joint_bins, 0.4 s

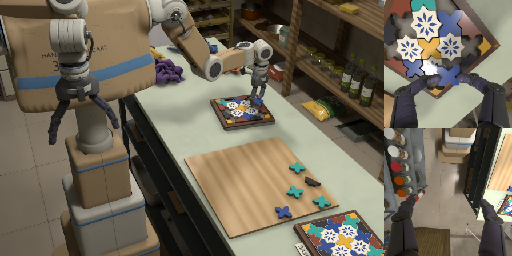R joints 130 -2 -110 72 -83 44 70, 401 -83 1239, 0 0 -100, 0 100 0, 126, tips 0 -74 146, 0 74 147. L joints -6 26 109 67 -24 -94 -139, -63 695 852, 1 -1 -100, -56 83 -1, 27, tips 0 23 130, 0 -20 131. Torso joints 632. Base. Camera 1271 -207 1843, -74 34 -58, 41 91 0

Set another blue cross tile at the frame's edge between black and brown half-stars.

128 128 128 128 128 128 128 255 128 128 128 128 128 128 121 131 128 112 130 140 127 24 128 128 128 128 128 128 128 128 128 128
